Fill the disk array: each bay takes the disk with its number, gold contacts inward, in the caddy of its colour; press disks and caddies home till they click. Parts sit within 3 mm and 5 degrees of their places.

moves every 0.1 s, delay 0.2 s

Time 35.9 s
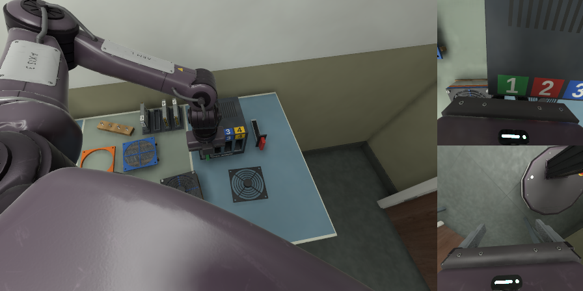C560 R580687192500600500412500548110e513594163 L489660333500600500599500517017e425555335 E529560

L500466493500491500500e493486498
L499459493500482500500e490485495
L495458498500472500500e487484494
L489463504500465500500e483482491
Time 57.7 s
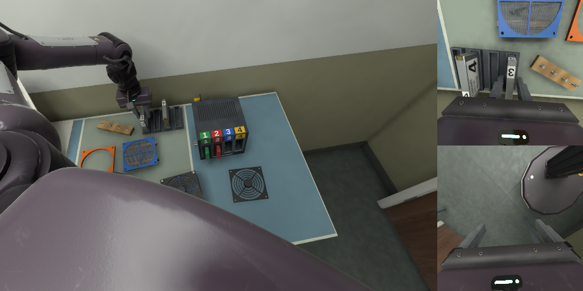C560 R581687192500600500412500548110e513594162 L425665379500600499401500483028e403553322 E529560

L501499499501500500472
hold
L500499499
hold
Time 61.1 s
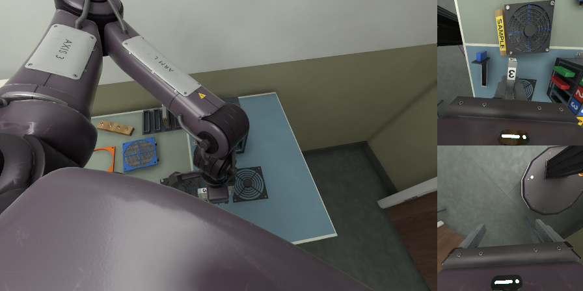C560 R580687192500600500412500548110e513594163 L499645294500600500490500599014e445550340 E529560

L510498488e520499497
L502499496
hold
hold
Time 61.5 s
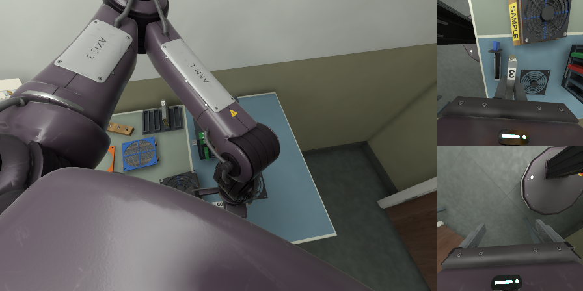C560 R580687193500600500412500548110e512594163 L506644286500600500494500600014e464548339 E529560

hold
hold
L506501491
L511505482501499500500
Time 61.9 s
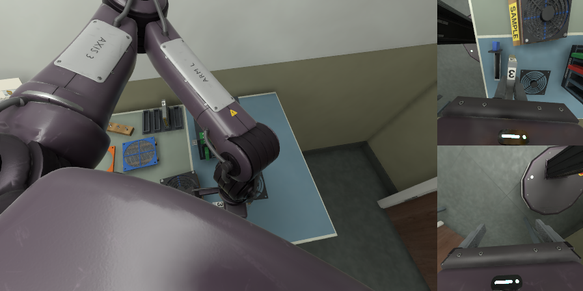C560 R580687193500600500412500548110e513594163 L507644286500600500494500600014e465547339 E529560

L508518475
L502530474
L497531482
L496526492
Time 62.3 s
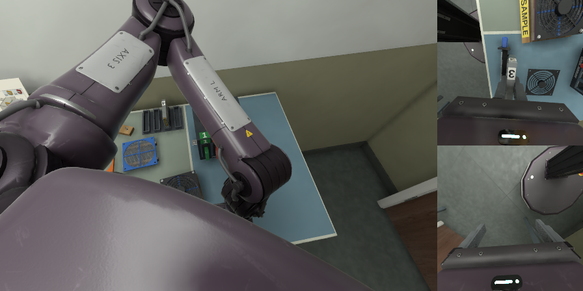C560 R580687193500600500412500548110e512594163 L510648279500600501493499600014e474552337 E529560

L497522498e501513498
L499519500e501509498
L499518500e500509498
L499517500
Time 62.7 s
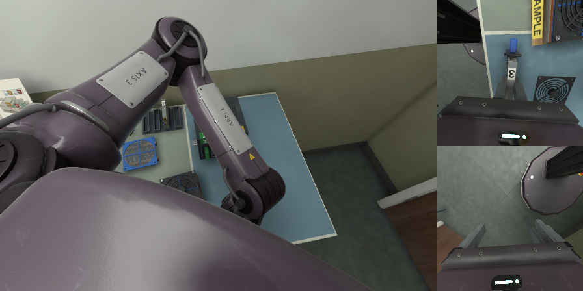C560 R580687193500600500412500548110e513594163 L509662275500600501493499600014e479561334 E529560

L499515499
L499516500
L499517500
hold
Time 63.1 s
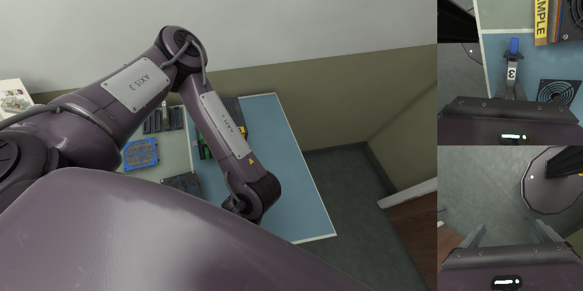C560 R580687193500600500412500548110e513594163 L510667275500600501493499600014e479565334 E529560

hold
hold
L499515500500499500513
hold
hold
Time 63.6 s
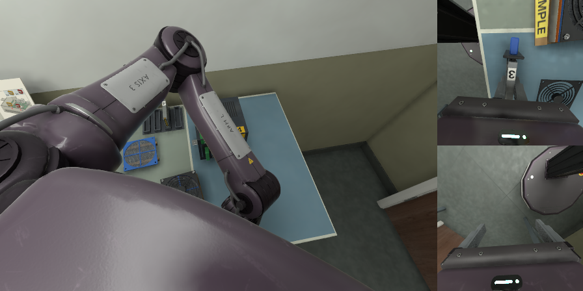C560 R580687193500600500412500548110e513594163 L510667275500600500493500600014e479565334 E529560

L499514500500500501500
hold
L499498499
L498495498
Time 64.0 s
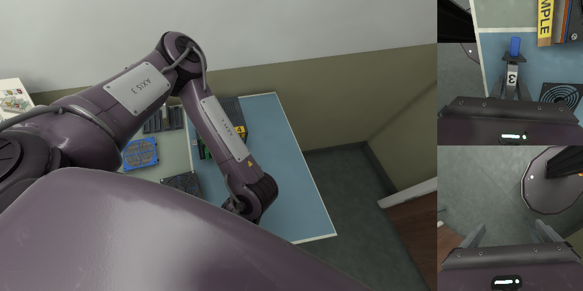C560 R580687193500600500412500548110e512594163 L509671275500600500493500600028e478567333 E529560

L499479499
L500464500500502500500
L500466500500511500500e502476504
L499476500500522500500e504477502
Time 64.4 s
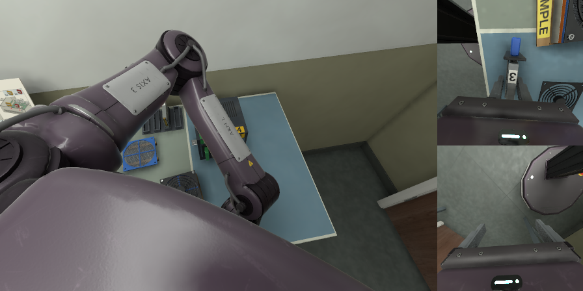C560 R580687193500600500412500548110e512594163 L509669275499600500493500600028e478565333 E529560

L499487500500533500500e505482500
L499493499500541500500e507484498
L499496499500545500500
L499497499500546500500
